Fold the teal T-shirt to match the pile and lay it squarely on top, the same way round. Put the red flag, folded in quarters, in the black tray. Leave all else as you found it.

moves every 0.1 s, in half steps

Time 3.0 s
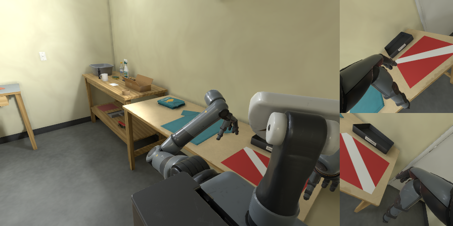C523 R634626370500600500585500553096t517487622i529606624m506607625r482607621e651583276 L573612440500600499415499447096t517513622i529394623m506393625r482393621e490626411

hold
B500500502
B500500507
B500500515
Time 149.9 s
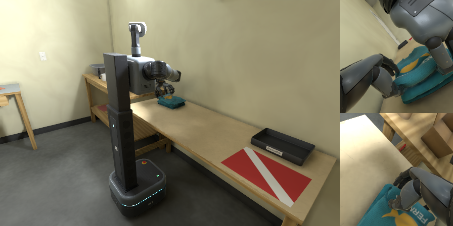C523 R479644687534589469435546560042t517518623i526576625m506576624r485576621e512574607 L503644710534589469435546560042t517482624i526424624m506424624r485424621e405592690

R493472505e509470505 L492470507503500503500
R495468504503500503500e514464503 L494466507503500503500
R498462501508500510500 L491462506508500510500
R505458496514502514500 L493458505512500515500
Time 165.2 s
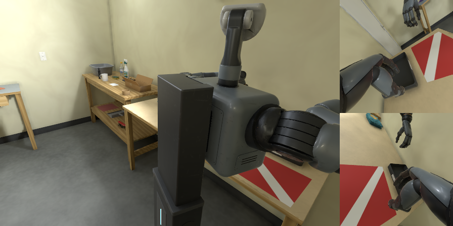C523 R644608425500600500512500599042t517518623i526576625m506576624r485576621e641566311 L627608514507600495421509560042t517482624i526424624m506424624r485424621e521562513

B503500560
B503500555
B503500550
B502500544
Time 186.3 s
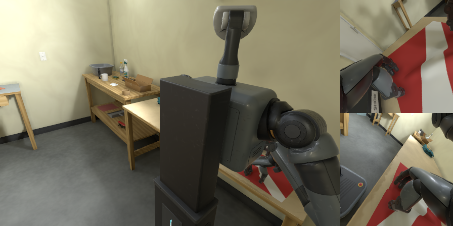C523 R608659420500600500439500579050t516514623i527581625m506579625r484580621e609614316 L650660453500600500438500579050t517486624i527418624m506420625r485422621e552596488

Rm500501500
Ri500499500
hold
R498498501500498500500 L499498503
R499496503 L496496506500498500500
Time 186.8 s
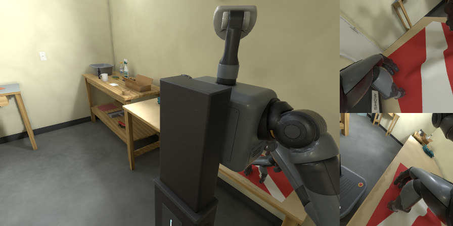C523 R608659420500600500438500579050t516513624i527580625m506580625r484580621e609614316 L650659453500600500438500579051t517487624i527420624m506420625r484420621e552596488

R497494503500496500500 L492496507500496500500
R495494504500494500500 L489494511500496500500
R495492504 L487492511500496500500
R495492504500496500500 L489494511500496500500
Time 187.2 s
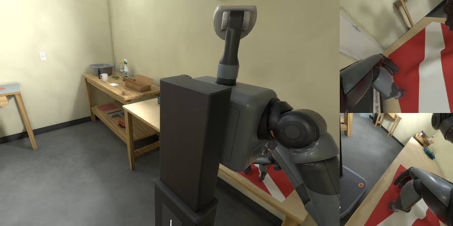C523 R607658421500600500436500577050t516513624i527580625m506580625r484580621e610614317 L648658456500600500436499577050t517487624i527420624m506420625r484420621e549596490

R495494504500496500500 L490494508500496500500
R495496504500496500500 L492496507500496500500
R497496503 L496496506
R498498501500498500500 L497498503500498500500
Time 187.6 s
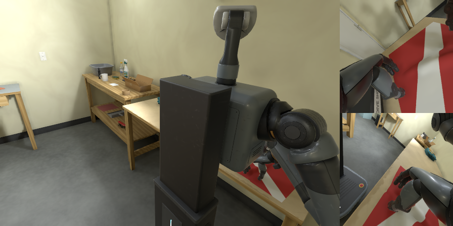C523 R606657421500600500434500575050t516513624i527580625m506580625r484580621e611614318 L647657457500600500434500575050t517487624i527420624m506420625r484420621e547596492

hold
L498500501
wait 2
R495504504500508500500t500497500i500502500m500503500r500503500 L504504494497508499500t500502500i500498500m500497500r500497500
R490506508497514499500i500503500m500504500r500504500 L508506488497514497500t500503500i500497500m500496500r500496500
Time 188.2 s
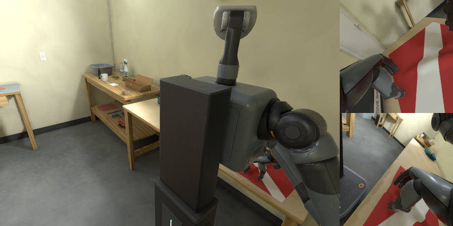C523 R606657421500600500434500575050t516513624i527580625m506580625r484580621e611614318 L647657457500600500434500575051t517487624i527420624m506420625r484420621e547596491

R494504507497510499500 L506504489497510497500m500497500
hold
hold
hold
R500504500 L500506500
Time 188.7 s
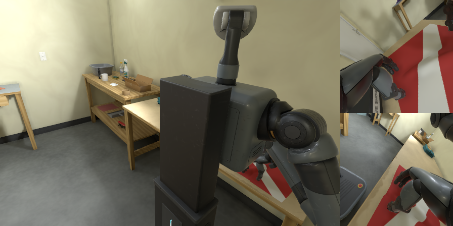C523 R605658423501600499439501579056t516511624i527583625m506584625r484584621e609615319 L648658455501600498439502579056t516490624i527417624m506417625r484416621e548596491

R499508498 L500510500
R500506500
R500502500
hold
hold
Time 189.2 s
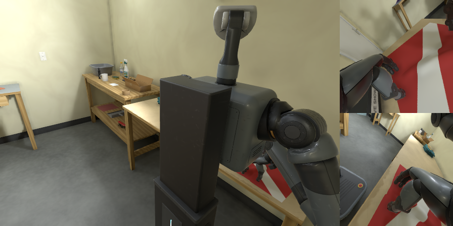C523 R605659422501600499439501579056t516511624i527583625m506584625r484584621e609615319 L648659455501600498439502579056t516490624i527417624m506417625r484416621e548596490

R500506500 L500506500
R500512500 L500512500
R500514500 L500514500
R500512500 L500512500
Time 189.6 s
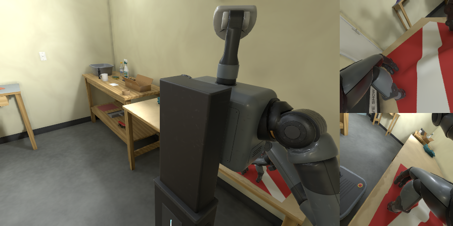C523 R605660423501600499439501579056t516511624i527583625m506583624r484584621e609615319 L648660455502600498439502579057t517490624i527417624m506417625r484416621e548597489

R500510500i500501500 L498512501
hold
Rt501499500
Ri500502500
Rt501503500i500498500m500498500r500497500 Lt501496500i500503500m500503500r500503500
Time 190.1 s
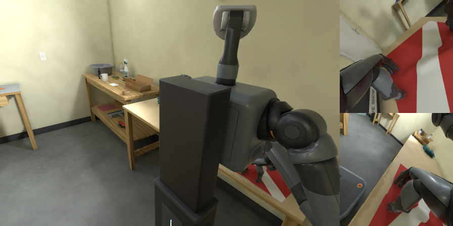C523 R605661423501600500439500579056t516510624i527582625m506583624r484584621e609615319 L648661455501600499439502579057t516490623i527417624m506417625r484416621e549597489

R502510499500500500500t501505500i500495500m500495500r500495500 Lt501494500i499505500m500505500r500505500
Lm500505500
Ri500495500m500495500r500495500 Li500505500m500505500r500505500
Rt500505500i500495500m500495500r500495500 Li500505500m500505500r500505500
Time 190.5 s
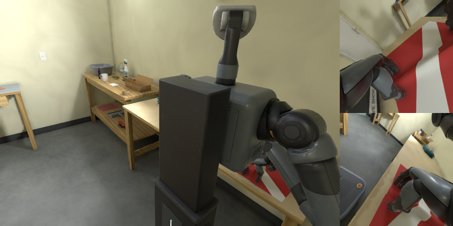C523 R605661423501600500438500579051t516511624i527580625m506577624r485578621e609615318 L648661456501600499439501579050t516489623i526423624m506423625r485422621e549597489

R503510497t500505500m500495500r500495500 Lt500495500m500505500r500505500
Ri500495500m500495500r500495500 Lt500499500i500504500m500505500r500505500
Rt501505500i500495500m500495500r500495500 Li500504500m500505500r500505500
Rt501505500i500495500m500496500r500495500 Li500504500m500505500r500505500
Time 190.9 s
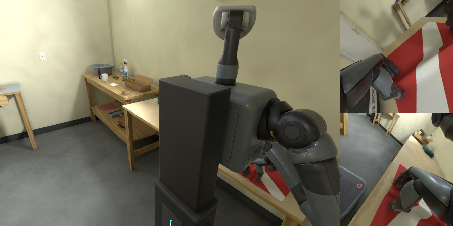C523 R605661423501600500439500579045t516513624i526577625m506572624r485572621e609615318 L648661455501600499439501579045t516489623i526427624m506428625r485428621e549597489

Rt501506500i499495500m500496500r500495500 Li500504500m500505500r500505500
R502510499i499495500m500496500r500495500 Li500504500m500505500r500505500
Rt500506500i499494500m500496500r500495500 Li500504500m500505500r500505500
Rt500506500i499494500m500496500r500495500 Li500504500m500505500r500505500
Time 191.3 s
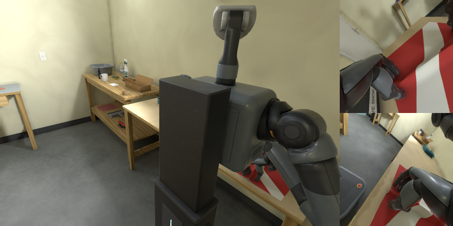C523 R605660423501600500439500579036t516517624i526573625m506566624r486565621e609615318 L648661455501600499439502579039t516490623i525433624m506435625r486435621e549597489

Rt500506500i499494500m500495500r500495500 Li500504500m500505500r500505500
Rt501506500i499493500r500495500 Li500504500m500505500r500505500
Rt501507499i499493499m500495500r500495500 Li500504500m500505500r500505500
Rt501507500i499492499m500495500r500495500 Li500504500m500505500r500505500
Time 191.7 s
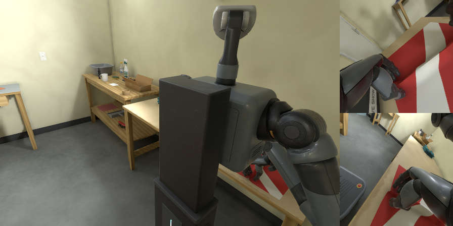C523 R605660423500600501439500579025t517522623i525566625m506561624r486559621e609615318 L648661455502600499439502579034t516490623i525438624m506441625r486441621e549597489

Rt500506500i499493499m500495500r500495500 Li500504500m500505500r500505500
Rm500495500r500495500 Li500504500m500505500r500505500
R500510500501500502500t500506500i500496500m500495500r500495500 Li500504500m500505500r500505500
Rt500507500i500496500m500495500r500495500 Li500504500m500505500r500505500
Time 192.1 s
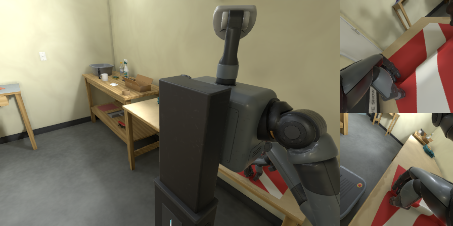C523 R605660422501600500439501579017t516525624i525561624m506555625r487554621e609615318 L648661455502600499439502579030t516490623i525442624m506446625r487446621e549597489

Rt500508499i500496500m500495500r500495500 Li500504500m500505500r500505500
Rt500509499i500496500m500495500r500495500 Li500504500m500505500r500505500
Rt501510499i500496500m500495500 Li500504500
Ri500496500 Li500505500
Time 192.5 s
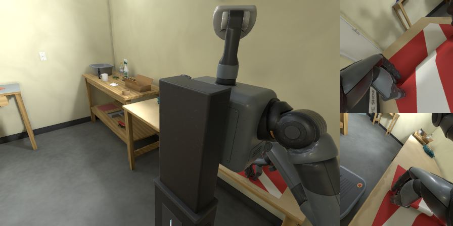C523 R605660422501600500439501579006t516529624i524555625m506549625r487548621e609615318 L648661455502600499439502579024t516490623i524447625m506452625r487452621e549597489

Rt501509500i500495500 Li500505500
Rt501509499i500495500 Li500505499
Rt501510499i500495500 Lt501479498i500506497m500503498
Rt501511499i500496499 Lt503465493i499512494m500507496
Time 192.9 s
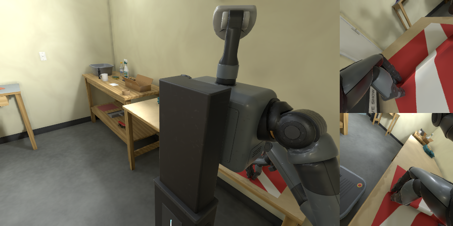C523 R605660422501600500439500579000t516533625i524550625m506548625r487548621e609615318 L648661455501600499439502579012t516483623i523454623m506454624r487452621e549597489

Rt501510499 Lt504454487i499516491m500510494
Rt501508498i500498499m500499499 Lt504466488i499515493
Rt503523492i499491496m500494497 Lm500505497
Rt505536484i499484492m500491495 Lt504471489i499516492
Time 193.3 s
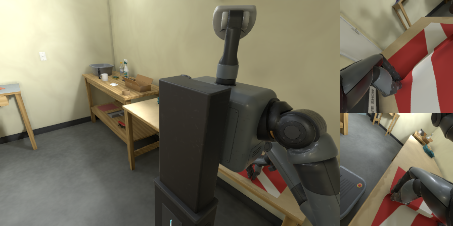C523 R605660422501600500439500579000t516534625i523547624m506548625r487548621e609615318 L647661455502600499439502579000t516469622i523457622m506457622r487452621e548597489

Rt506543479i498480490m500489494 Lt504470487i499516491
R503512501 Lt504469487
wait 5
R503506501 L502502499
R502498499 L502494499501500502500
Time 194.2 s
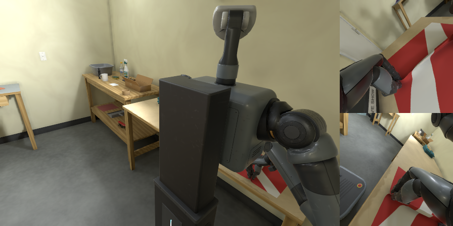C523 R605660422501600500439500579000t515536625i523547624m506548625r487548621e609615318 L647661455501600499439502579000t516468622i523456623m506457623r487452621e548597489

R500486500 L503484501
R498476501 L501474502503500501500
R497468503500500500500 L495468504
R495464504 L494464507
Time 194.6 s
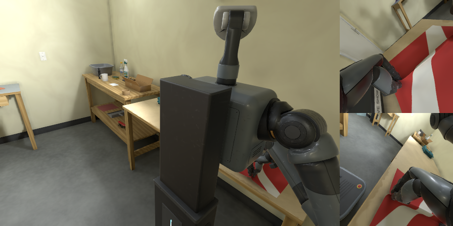C523 R605656423500600500439500579000t515536625i523547624m506548625r487548621e610615318 L648656456500600500439500579000t516467622i523456623m506456623r487452621e548595491

R492462507 L493462509
R493458509 L492458512
R492456512498498501500e508508520 L490456513501498502500
R490456513 L490454513
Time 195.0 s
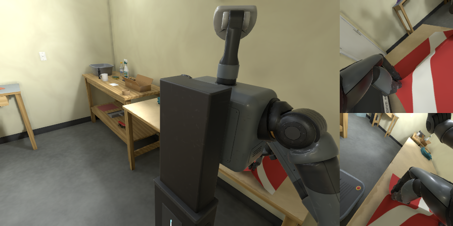C523 R603648424500600500439500579000t515536625i523547624m506548625r487548621e612616321 L646648458500600500439500579000t516467622i523456623m506456623r487452621e546592495

R490456513e500514526 L491456514
R491454514e432548551 L489456515
R489458515500498500500e387562575 L485458517500498500500e487478520
R484460519e404546579 L482460520
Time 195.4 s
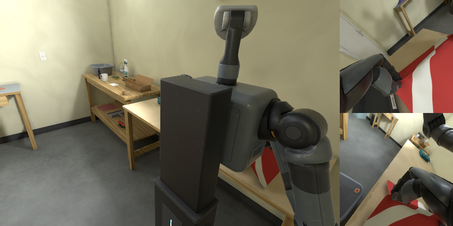C523 R601637428500600500437500578000t515536625i523547624m506548625r487548621e600624332 L643637462500600501438499578000t516467622i523456623m506456623r487452621e543588499

R481462523e450524565 L482464524
R482466524e491510549 L482466526
R482468526e514504540 L481468527498498501500
R481468527e520502539 L479468528
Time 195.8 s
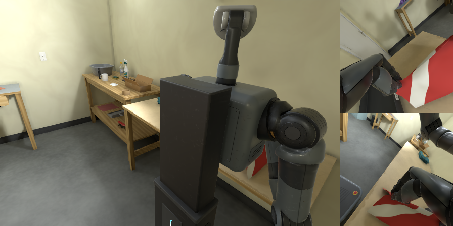C523 R597629433500600500437500578000t515536625i523547624m506548625r487548621e595627345 L639629467500600500437500578000t516467622i523456623m506456623r487452621e539584502

R478468526500498500500e527500537 L479468528
R478468526e530498538 L479468528
R482472524e536496531 L480472525
R486478519e529494525 L485478521
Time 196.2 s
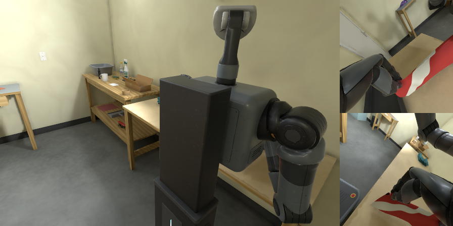C523 R593623438500600500437500577000t515536625i523547624m506548625r487548621e602626353 L635623473500600500437500577000t516467622i523456623m506456623r487452621e534581505

R490484513 L491484514501498502500
R493488509 L493488509
L495494504500500500500
hold
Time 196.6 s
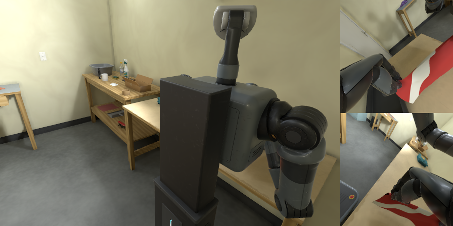C523 R591619441500600500437500577000t515536625i523547624m506548625r487548621e604626356 L633619476500600500436500577000t516467622i523456623m506456623r487452621e532580506

R500500500 L500500500
hold
hold
hold
